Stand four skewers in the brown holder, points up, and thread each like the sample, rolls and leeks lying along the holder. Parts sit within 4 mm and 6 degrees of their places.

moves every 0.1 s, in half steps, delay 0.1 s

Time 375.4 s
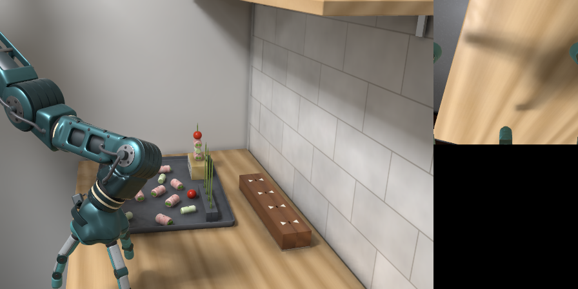C520 R448625425500600500599500515148t500416653i573542653m427542653e411554462

hold
R504498501501498498500t500506500i495497500m505497500
R511496502499496497500t500512500i490494500m510494500
R528488509498488489500t500511500i490494500m510494500
R551478518499476480500t500509500i491495500m509495500
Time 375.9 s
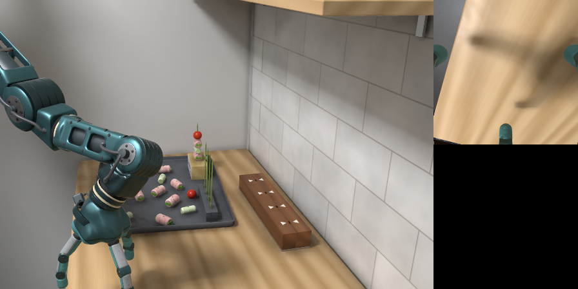C520 R450625425502600500598498517134t500425653i565538653m435538653e411554463

R572464532499462473500t500506500i491495500m509495500
R590450546495450468500t500505500i491495500m509495500
R588440559495442465500t500505500i491495500m509495500
R580430571492438466500t500507500i491495500m509495500
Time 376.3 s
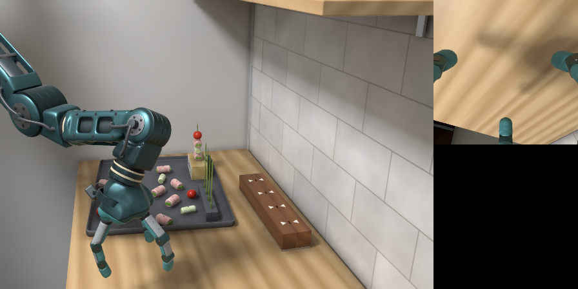C520 R467616433522597502586479546112t500433653i555532653m445532653e410559469

R566426581491436467500t500508500i491495500m509495500
R555426590489432471500t500508500i490494500m510494500
R538426598485430475500t500508500i490494500m510494500
R524426603481428478500t500508500i490494500m510494500
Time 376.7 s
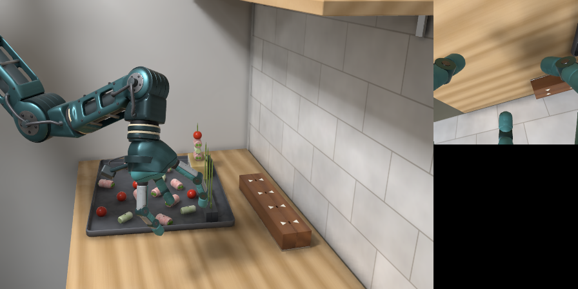C520 R481600451541591510547469582089t500442653i544525653m456525653e408566479

R510428606479426481500t500508500i490494500m510494500
R498432610475424483500t500508500i489494500m511494500
R484440610472424488500t500511500i489494500m511494500
R474450606470424491500t500512500i489493500m511493500
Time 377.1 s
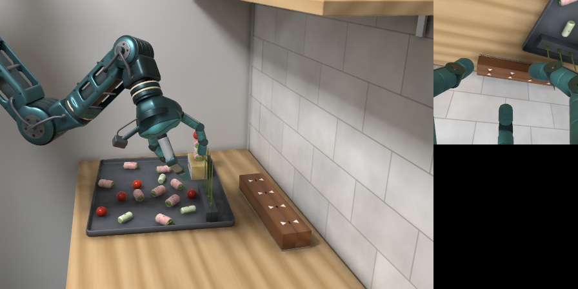C520 R482585474544588519493483598064t500452653i532518653m468518653e404571489

R469458600465422495500t500513500i489493500m511493500
R464468592462424499500t500513499i489494499m511494499
R462478585460426502500t500513499i494497499m506497499
R463486576458430505500t500513500i496497500m504497500
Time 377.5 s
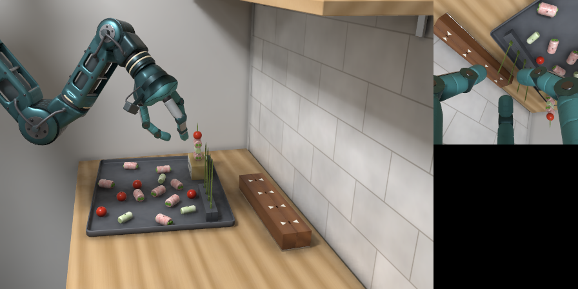C520 R475576495536592517441509580033t500469653i519511653m481511653e401574499

R467492562461438508500i499500500m501500500
R476498549467448509500t500507497i487492494m513492494
R485500533476462508500t500502500i499499500m501499500
R493500517488480504500t500506498i493496497m507496497
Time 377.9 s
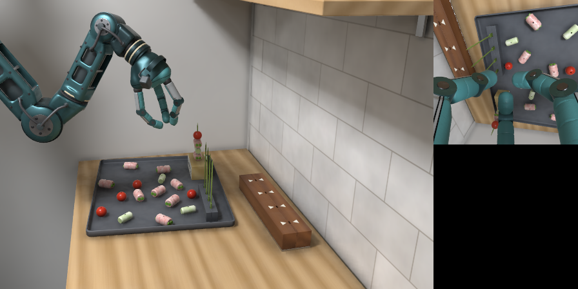C520 R468575508526596504412522543014t500481651i512507650m488507650e398576506

R497500505496492502500t500515494i486492491m514492491
Rt500499500i503502501m497501501
R500500500t500495503i508505504m492505504
hold
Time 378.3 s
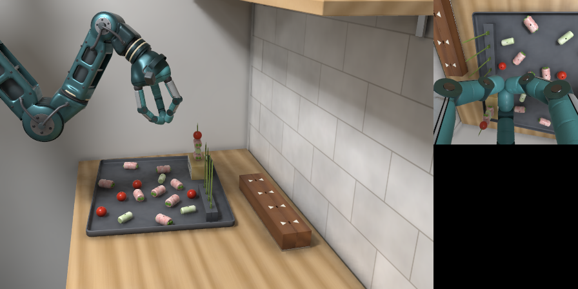C520 R468575509524597502410522537005t500486649i509505649m491505649e398576507

Rt500498502
B497500496
B490500485
B480501469
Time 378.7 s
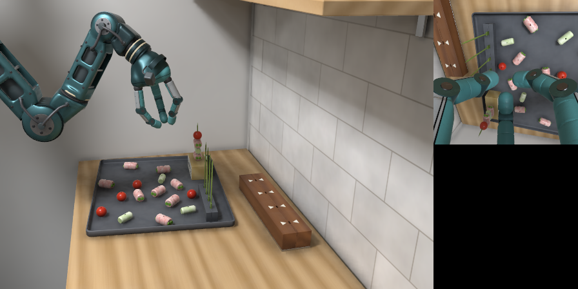C520 R467576508524597502410522538019t500482653i516509652m484509652e398576507

R493496496 B471501454
B463502443
B457503434
R496498499 B453503429
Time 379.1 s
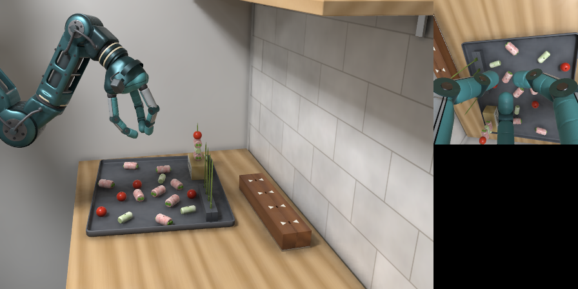C520 R454575487524597498416522550019t500482653i516509652m484509652e387576498

B452503429
B454503430
B458503435
B463502444
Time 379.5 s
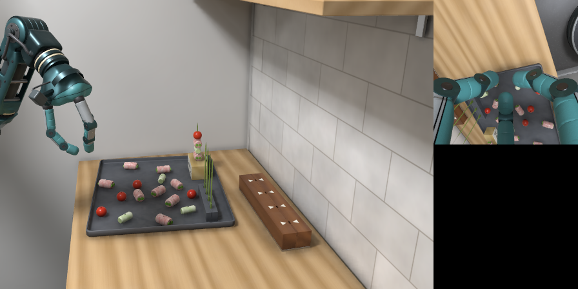C520 R429575461524597493429522567019t500482653i516509652m484509652e366576485

B471501457
B480501470
B490501485
R508504503 B501500494
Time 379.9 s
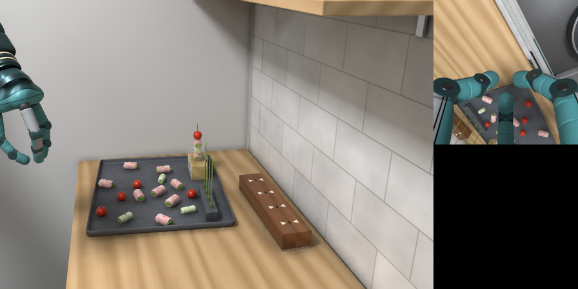C520 R412575449523597491438522575020t500482653i516509652m484509652e351576480

B514500493
B526500484
B537500475
R507504493 B546499468
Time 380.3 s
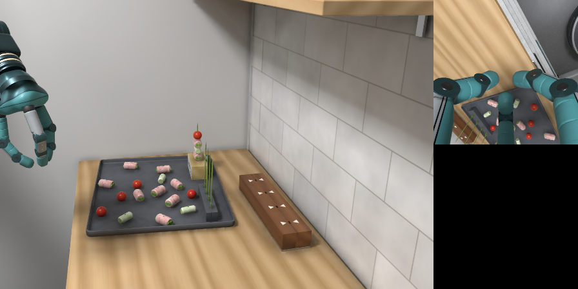C520 R418575444523597490440522576019t500482653i516509652m484509652e355576477

B555498463
B561498460
B565498460
B566498459
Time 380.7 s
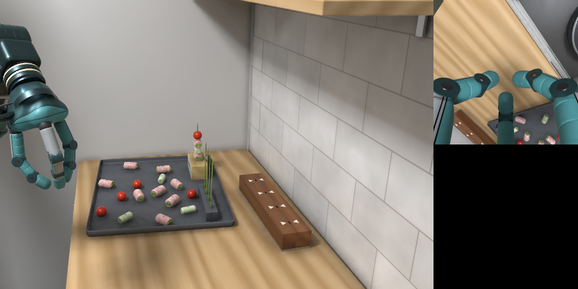C520 R434575420521597488448522583019t500482653i516509652m484509652e373576462

B565497458
B562497460
B557498465
B549498471
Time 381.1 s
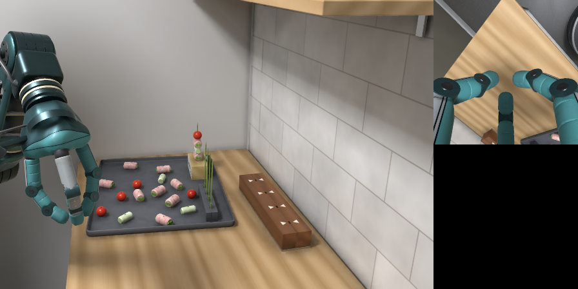C520 R449576393519597485458522588019t500482653i516509652m484509652e394576441

B540499475
B530499482
R496496507 B518499489
B506500497
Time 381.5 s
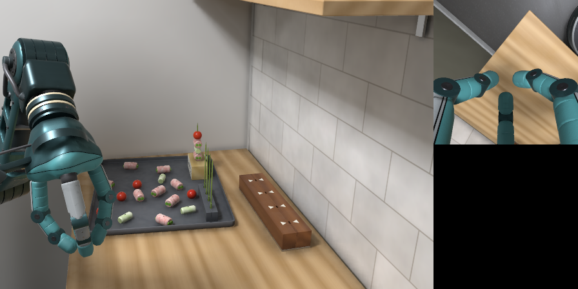C520 R456576376518597484465521591019t500482653i516509652m484509652e405576427

B500500508
B499500518
B500500529
R504502501 B500500539
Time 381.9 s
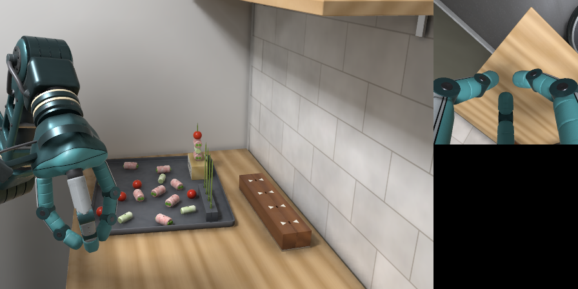C520 R458575380519597484462522590019t500482653i516509652m484509652e407576427

B500500548
B500500556
R501498503 B500500564
R499498504498498499500 B500500570
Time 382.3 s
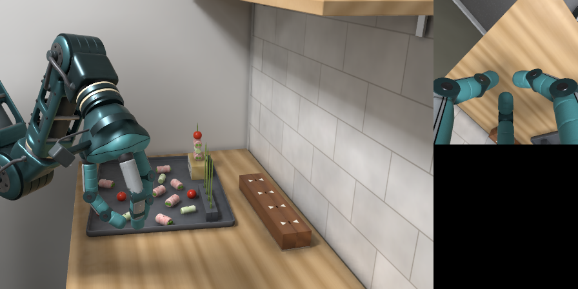C520 R470576396521597488449522583019t500482653i516509652m484509652e412576434

B500500575
B500500578
B500500580
B500500581
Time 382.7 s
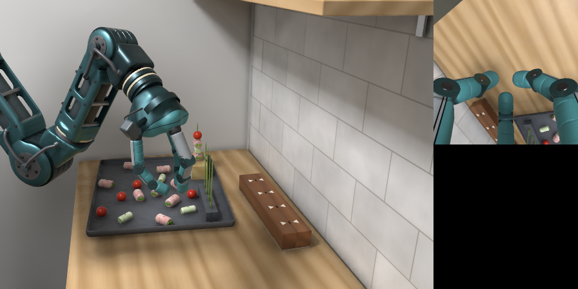C520 R483575424524597492431522569019t500482653i516509652m484509652e417576448

B500500580
B500500578
B500500575
B500500569
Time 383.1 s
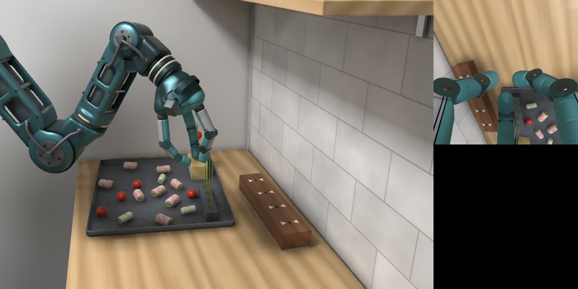C520 R489575456525597498417523551019t500482653i516509652m484509652e419576463

B500500563
B500500555
B500500547
R499500497 B500500537
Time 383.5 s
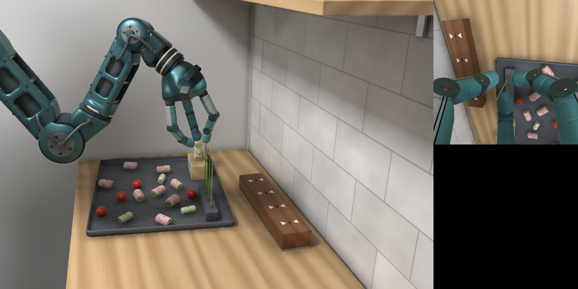C520 R488575480525597502409523535019t500482653i516509652m484509652e419576476

B500500527
B500500516
R501500496500502500500 B500500507
hold
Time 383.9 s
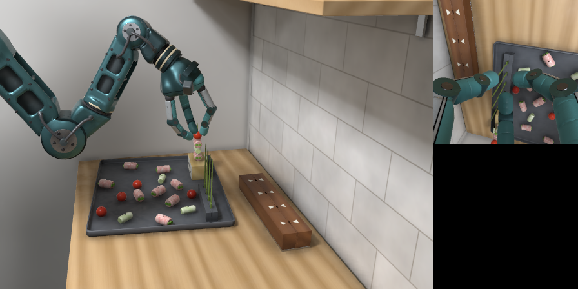C520 R487575489525597504407523529019t500482653i516509652m484509652e417576481

hold
hold
hold
R500500507
R502500518501500503500
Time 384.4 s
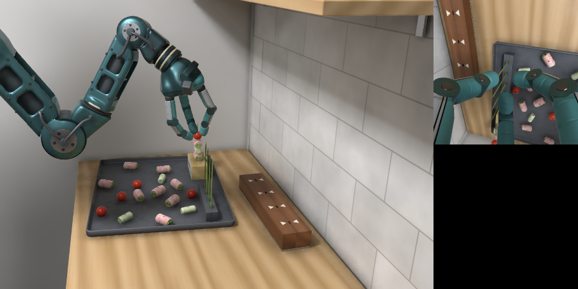C520 R487575489525597504407523529019t500482653i516509652m484509652e417576481

R506500545500502507500
R508500573498504511500
R511500602497504515500
R513502620498506518500
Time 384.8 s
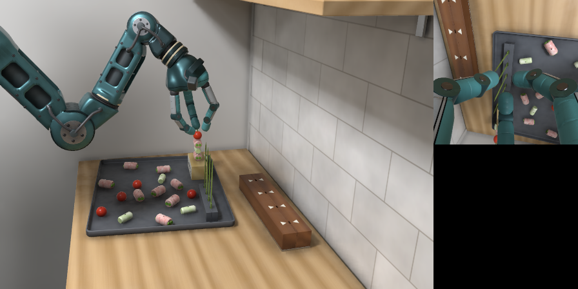C520 R488576500519598503406517531020t500482653i516509652m484509652e420573487

R512512629498506518500
R511528626498504518500
R510552610499504516500
R508568588501504513500
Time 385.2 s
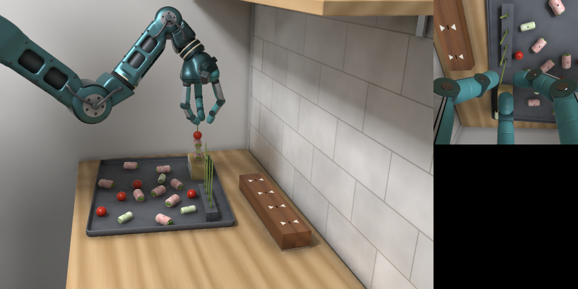C520 R490580527505600500406505534020t500482653i516509652m484509652e426563502

R505560554502502508500
R504536527
R502516508
hold
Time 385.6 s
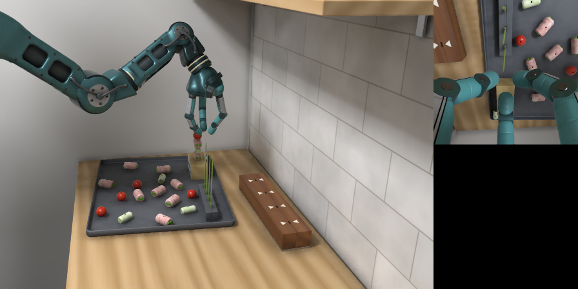C520 R491590538500600500407500536020t500482653i516509652m484509652e426559508

hold
hold
R503506499500502500500
R503514499
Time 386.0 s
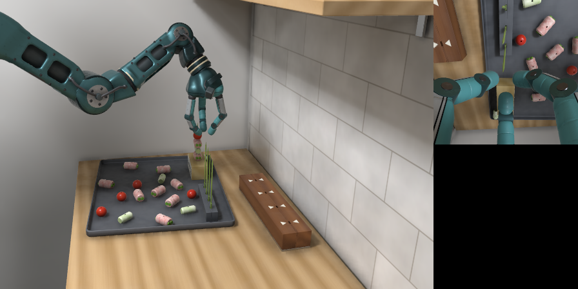C520 R491591538500600500407500536020t500482653i516509652m484509652e426559508

R504526498
R504540498
R504556498
R500568500
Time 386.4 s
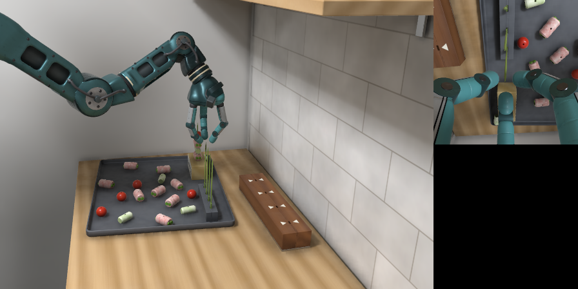C520 R492597537500600500407500536020t500482653i516509652m484509652e425560507

R498576499
R497574501
R498562499
R498550499
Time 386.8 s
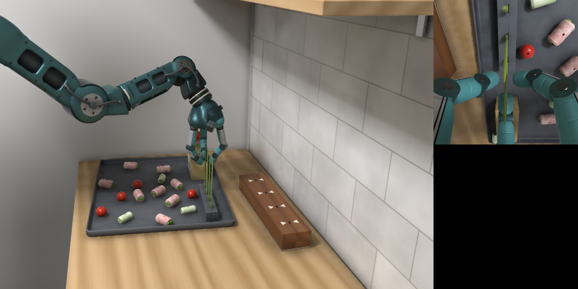C520 R492613537500600500407500536020t500482653i516509652m484509652e423564505

R500530500
R500514500
R500504500
hold
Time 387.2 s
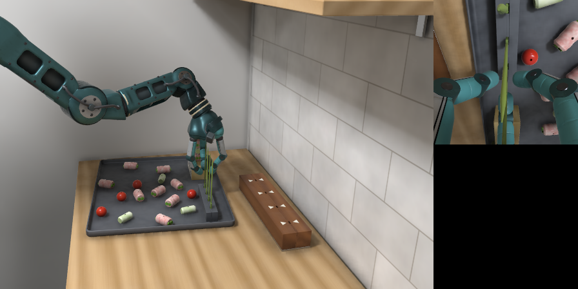C520 R492619537500600500407500536020t500482653i516509652m484509652e422565505

Rt500503500i498499500m502499500
Rt500506500i496498500m504498500
hold
Rt500506500i496497500m504497500
Rt500506500i496497500m504497500
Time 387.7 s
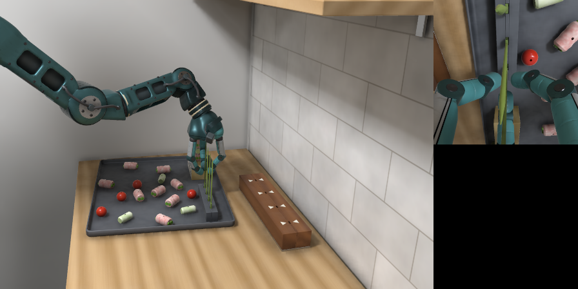C520 R492619537500600500407500536012t500487653i513508652m487508653e422565505

Rt500506500i496497500m504497500
Rt500506500i495497500m505497500
Ri495497500m505497500
Rt500502499i499499499m501499499
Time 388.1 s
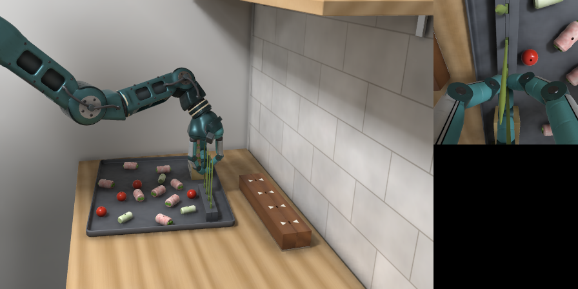C520 R492619537500600500407500536001t500493653i509505653m491505653e422565505

Rt500504497i495497496m505497496
Rt500507495i491495493m509495493
Rt500507496
Rt500506497i492495495m508495495
